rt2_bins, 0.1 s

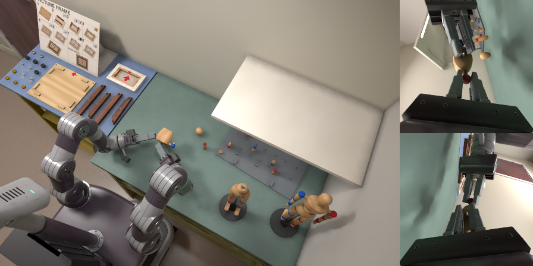R 415 -37 101, 49 86 -11, -32 29 90, 18. L 443 21 108, 64 -77 5, 34 22 -92, 20. Base. Camera 56 -439 1284, 39 21 -90, 49 -87 0

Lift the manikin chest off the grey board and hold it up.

0 128 128 128 128 128 128 180 128 128 128 128 128 128 255 128 128 128
